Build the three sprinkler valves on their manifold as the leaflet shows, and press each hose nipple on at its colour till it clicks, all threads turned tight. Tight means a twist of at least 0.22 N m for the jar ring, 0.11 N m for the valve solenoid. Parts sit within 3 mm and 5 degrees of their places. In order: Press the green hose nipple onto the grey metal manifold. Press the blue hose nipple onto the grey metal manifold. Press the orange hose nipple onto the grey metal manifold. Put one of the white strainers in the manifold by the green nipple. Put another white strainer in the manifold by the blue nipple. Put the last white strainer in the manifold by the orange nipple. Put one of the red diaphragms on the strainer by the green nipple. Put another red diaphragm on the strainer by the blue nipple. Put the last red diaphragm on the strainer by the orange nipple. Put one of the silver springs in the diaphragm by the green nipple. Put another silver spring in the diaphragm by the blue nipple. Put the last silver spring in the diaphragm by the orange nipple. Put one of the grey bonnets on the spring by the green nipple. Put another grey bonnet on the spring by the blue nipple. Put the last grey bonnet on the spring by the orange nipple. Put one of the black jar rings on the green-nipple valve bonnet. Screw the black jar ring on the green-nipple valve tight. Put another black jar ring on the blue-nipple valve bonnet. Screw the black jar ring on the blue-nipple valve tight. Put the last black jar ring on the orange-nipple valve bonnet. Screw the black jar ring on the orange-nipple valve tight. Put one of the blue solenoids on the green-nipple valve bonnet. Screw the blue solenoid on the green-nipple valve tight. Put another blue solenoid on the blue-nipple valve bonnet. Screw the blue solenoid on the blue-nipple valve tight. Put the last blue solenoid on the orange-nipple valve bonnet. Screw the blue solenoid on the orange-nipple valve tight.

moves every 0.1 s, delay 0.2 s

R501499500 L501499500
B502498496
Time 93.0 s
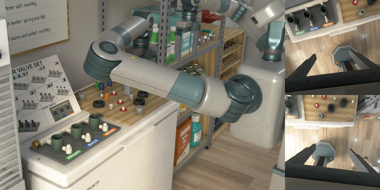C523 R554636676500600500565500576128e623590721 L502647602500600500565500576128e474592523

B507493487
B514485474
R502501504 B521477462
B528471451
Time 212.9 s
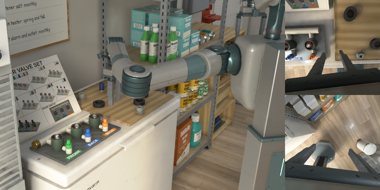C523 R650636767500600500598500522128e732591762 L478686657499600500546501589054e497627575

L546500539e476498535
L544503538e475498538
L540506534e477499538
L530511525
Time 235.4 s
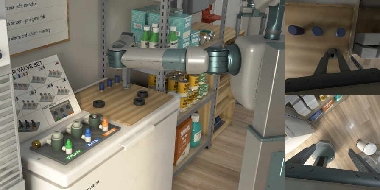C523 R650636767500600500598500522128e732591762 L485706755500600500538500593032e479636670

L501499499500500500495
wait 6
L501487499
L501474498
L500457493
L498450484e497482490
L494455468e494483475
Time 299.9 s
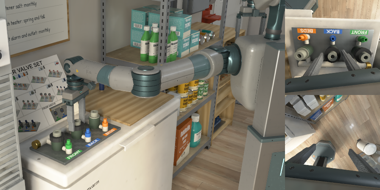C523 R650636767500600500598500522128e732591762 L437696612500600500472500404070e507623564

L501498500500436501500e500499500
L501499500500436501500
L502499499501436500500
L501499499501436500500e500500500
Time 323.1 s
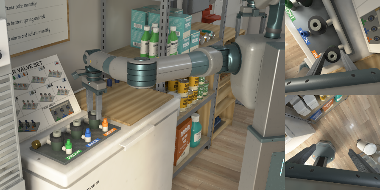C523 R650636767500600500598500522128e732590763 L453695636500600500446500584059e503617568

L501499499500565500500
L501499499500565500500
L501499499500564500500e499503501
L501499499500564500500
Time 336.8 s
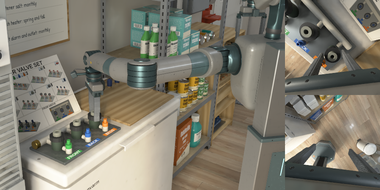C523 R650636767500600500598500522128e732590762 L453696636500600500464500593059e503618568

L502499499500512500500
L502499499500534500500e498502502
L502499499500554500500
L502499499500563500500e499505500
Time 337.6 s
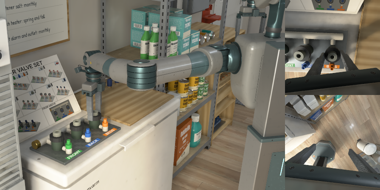C523 R650636767500600500598500522128e732590763 L453696636500600500557500582059e503619568

L501499499500565500500e499504501
L501499498500565500500
L501499498500565500500e499503501
L501499498500565500500
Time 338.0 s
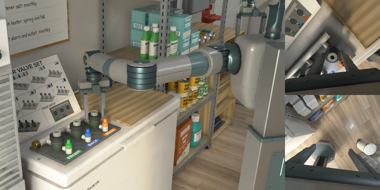C523 R650636767500600500598500522128e732590762 L453696636500600500599500514059e503619568

L501499498500565500500e500504499
L501499498500566500500
L501499498500566500500e499501501
L501499499500565500500
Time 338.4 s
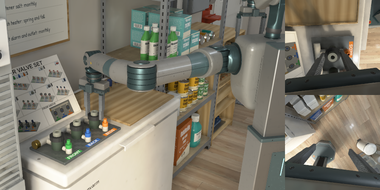C523 R650636767500600500598500522128e732590763 L453696636500600500577500436059e503620567

L501499499500565500500e499504501
L501499499500565500500
L501499499500560500500
L501499499500550500500e499502501
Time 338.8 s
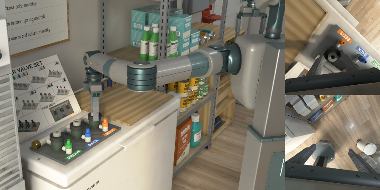C523 R650636767500600500598500522128e732590762 L453696636500600500505500400059e503621567

L501499499500541500500
L501499499500537500500
L501499499500530500500
L501499499500518500500
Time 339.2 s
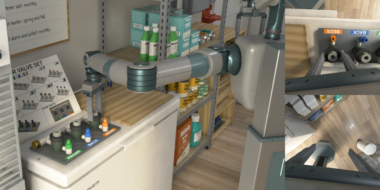C523 R650636767500600500598500522128e732591762 L453696636500600500451500413060e503621567

hold
hold
hold
L501499499500502500511
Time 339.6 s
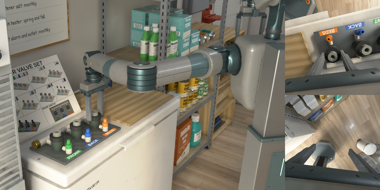C523 R650636767500600500598500522128e732591762 L453696636500600500439500421059e503621568

hold
hold
hold
L501497500
L501486500
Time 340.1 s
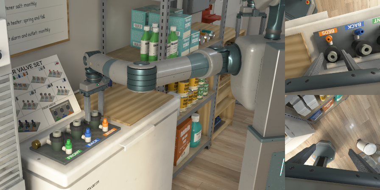C523 R650636767500600500598500522128e732591762 L453697636500600500438500421070e503621568

L501474501e499498501
L501463506500498501500
L501461516500495501478
L500471533500489500500
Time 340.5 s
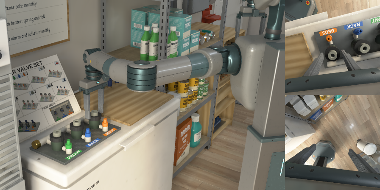C523 R650636767500600500598500522128e732591762 L453692636500600500438500422070e503620568

L498485548500483500500
L497495558500479500500e467503540
L497498561500477500500e465506547
L498498562500477500500e467507549
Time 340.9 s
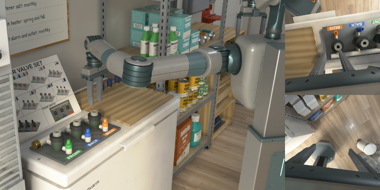C523 R650636767500600500598500522128e732590763 L453682649500600500451500413048e494618578

L499499562500478500500
L499499562501478500500
L498499562501478500500
L498499561500477501500
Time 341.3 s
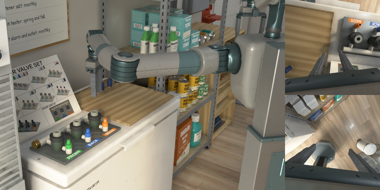C523 R650636767500600500598500522128e732590763 L452682670500600499474500403048e486620592

L498499562500477501500
L498498562500478501500
L498498562501478501500
L498498562501478501500
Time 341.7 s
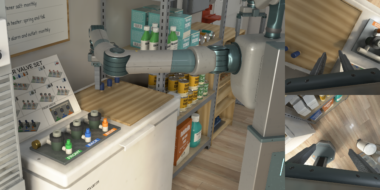C523 R650636767500600500598500522128e732590763 L452682696500600500507500400048e477623618

L498499562501478501500
L498501562500479500500
L498504561500480500500e499507565
L498509555500480501500e502504559
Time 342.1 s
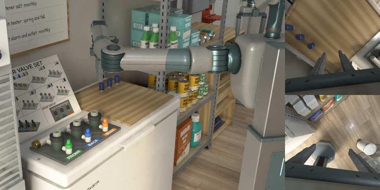C523 R650636767500600500598500522128e732590762 L451682719500600500534500406048e474627641

L498513545500480501500
L499518530501486501500
L500519517
L500513507
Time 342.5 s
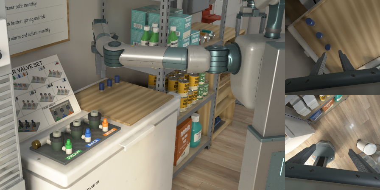C523 R650636767500600500598500522128e732590762 L451685737501600499555499416048e475628656

L501505502
hold
hold
hold
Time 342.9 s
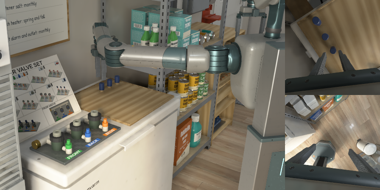C523 R650636767500600500598500522128e732590762 L451691741500600500559500420048e476630660

hold
hold
L502509498
L503519498
L503527498
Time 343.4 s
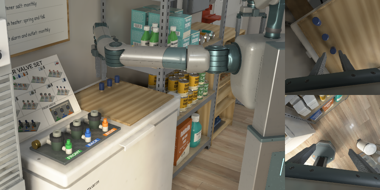C523 R650636767500600500598500522128e732590762 L451691742500600500559500419048e476630660

L502527498
L502522498
L501516499
L501508499
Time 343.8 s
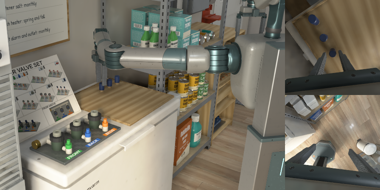C523 R650636767500600500598500522128e732590762 L451699741500600500559500419048e476633659

hold
hold
L502498499500500500475
hold
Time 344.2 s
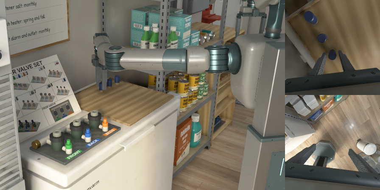C523 R650636767500600500598500522128e732590762 L451704741500600500559500419048e476634659

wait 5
L501498500
hold
L501497500
hold
hold
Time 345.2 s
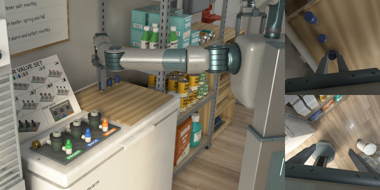C523 R650636767500600500598500522128e732590762 L451704741500600500559500419027e476634659

hold
L501486499
L501471498
L500455494
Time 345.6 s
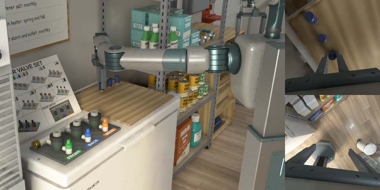C523 R650636767500600500598500522128e732590762 L451704741500600500559500419027e476634659

L500447486500499501500
L498451476500494500500
L497462467500488500500
L494477455499482500500
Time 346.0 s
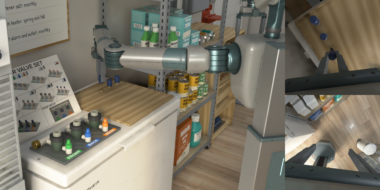C523 R650636767500600500598500522128e732590762 L451688738500600501560501420027e475629655

L492487447499479500500
L492494440499477499500
L491496437500477499500
L492497436500477500500
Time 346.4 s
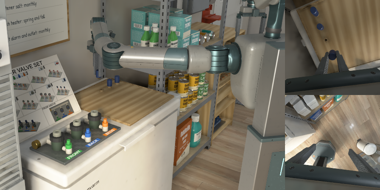C523 R650636767500600500598500522128e732590762 L448680722499600500576500436027e474627639

L491498436500477500500
L491499436500477500500
L491499436500477500500e512493450
L491498436500478500500e514495454
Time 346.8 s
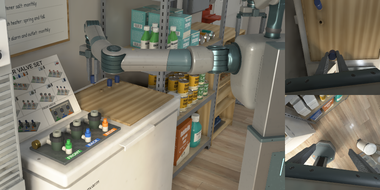C523 R650636767500600500598500522128e732590762 L443680699500600500592501461027e477623618

L491498436500478500500e517496454
L491499435500477499500e517495458
L491499436500477500500
L491498436500477500500
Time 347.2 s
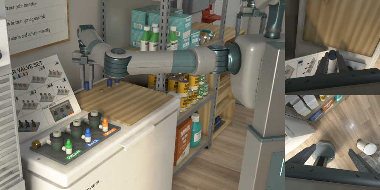C523 R650636767500600500598500522128e732590762 L438680676500600500599500489027e482621600

L491498436499478500500
L491498435499478500500
L491498436499477500500e521498469
L491498436500477500500
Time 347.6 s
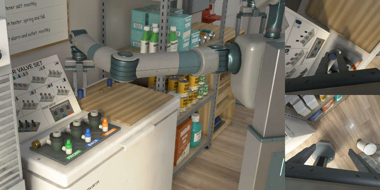C523 R650636767500600500598500522128e732590763 L435680655500600500599500514027e488619588

L491498436500477500500
L491499435500477500500
L491499436500477501500
L491498436499478501500
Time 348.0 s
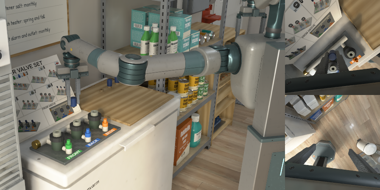C523 R650636767500600500598500522128e732590763 L429680629500600500589499546027e497617575

L491498436499478500500e513502486
L491498437499478500500e511501489
L492499441500479500500e507501492
L494499451499483501500
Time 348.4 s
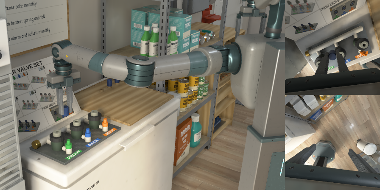C523 R650636767500600500598500522128e732590763 L425680609500600500575500566027e501617570

L496498464499487501500
L498498480
L500498491500497500500
hold
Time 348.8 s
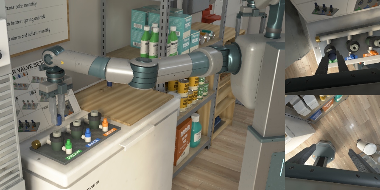C523 R650636767500600500598500522128e732590763 L422680590500600500558500582027e504617567

hold
L501499500
hold
hold
hold
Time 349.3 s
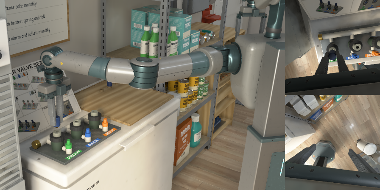C523 R650636767500600500598500522128e732590763 L422680588500600500555500583027e504617567

L501499500
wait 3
L501505499
L501512499
L501515499
L501512499
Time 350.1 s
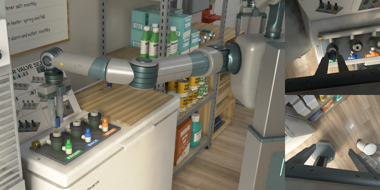C523 R650636767500600500598500522128e732590763 L421681588500600500555500583027e504617567

hold
hold
hold
hold
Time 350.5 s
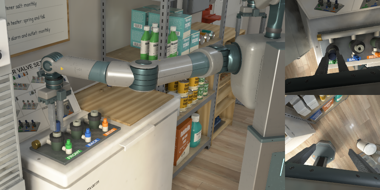C523 R650636767500600500598500522128e732590763 L421685588500600500555500583027e504619567

L501500500500521500500
L501500500500542500500
L501500500500556500500
L501500500500559500500
L501500500500560500500
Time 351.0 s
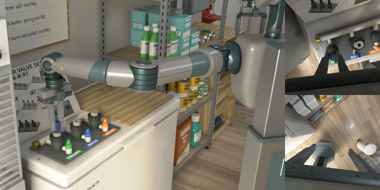C523 R650636767500600500598500522128e732590763 L421685588500600500579500562027e504619567

L501500500500560500500
L501500500500560500500
L502500500500560500500
L502500500500560500500
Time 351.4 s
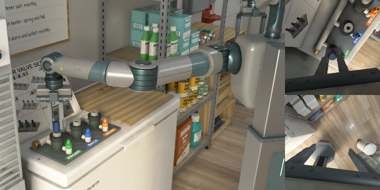C523 R650636767500600500598500522128e732590763 L421685588500600500600500501027e504620567

L502500500500560500500
L502500500500560500500
L502500500500560500500
L502500500500560500500e498506501
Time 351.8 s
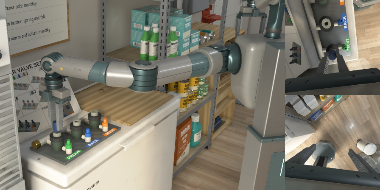C523 R650636767500600500598500522128e732590763 L421685588500600500567500426027e504620567

L502500500500557500500
L502500499500539500500
L503500499500519500500
L503500499500506500500
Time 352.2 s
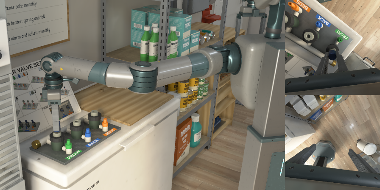C523 R650636767500600500598500522128e732590763 L421685588500600500501500400027e504621567

hold
hold
L503499499500500500511
L503499499500496500500
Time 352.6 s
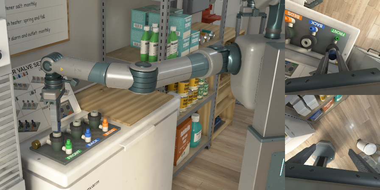C523 R650636767500600500598500522128e732590763 L421685588500600500492500400027e504621567

L502498499500477500500
L501498499500456500500
L500499500500441500500
L501499500500437500500
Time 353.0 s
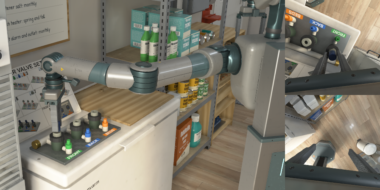C523 R650636767500600500598500522128e732590763 L422685588500600500508500400038e504621567

L501499499500435500500
L502498499500435500500
L501499499500435501500
L501499499500436501500
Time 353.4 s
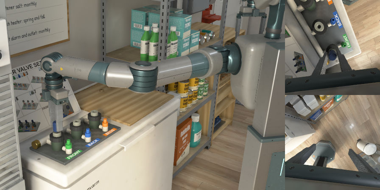C523 R650636767500600500598500522128e732590763 L421685588500600500577500436038e504620567

L501499499500436500500
L501498499500435500500e500501501
L501499500500435500500
L502499500500435500500
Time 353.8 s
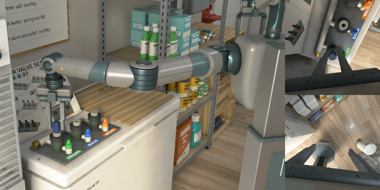C523 R650636767500600500598500522128e732590763 L421685588500600500599500513038e504619567

L502499499501435500500
L501498499501435500500
L501498499500436500500
L501499500500436500500
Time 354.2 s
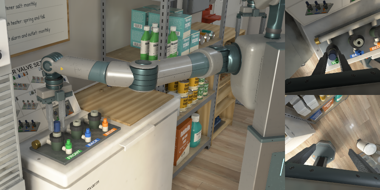C523 R650636767500600500598500522128e732590763 L421685588500600500566500575038e504619567

L501499500500435500500
L501499499500435500500e499502501
L501499499500435500500
L501499500500436500500
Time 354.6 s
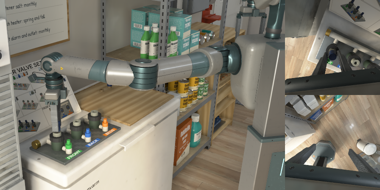C523 R650636767500600500598500522128e732590763 L421685588500600500480500598038e504618567

L502499500500435500500
L502498499500435501500
L501498499500435501500
L501499499500436501500
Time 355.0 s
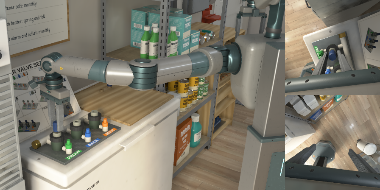C523 R650636767500600500598500522128e732590763 L421686588500600500420501560038e504618567

L501499499501436500500
L501499499501435500500
L501499499500435500500
L501499500500439500500
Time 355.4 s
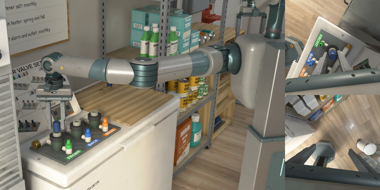C523 R650636767500600500598500522128e732590763 L421685588500600500404500473038e504616567

L502499500500458500500
hold
hold
hold
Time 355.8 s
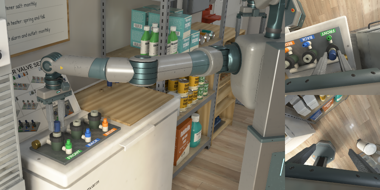C523 R650636767500600500598500522128e732590763 L421685588500600500441500419038e504615567

hold
L501498499500500501485
hold
hold
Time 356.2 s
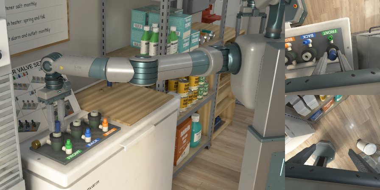C523 R650636767500600500598500522128e732590763 L421686588500600500442500418038e504615567

L501498499500500500500
L501498499500512500500
L501498499500534500500
L501498499500553500500
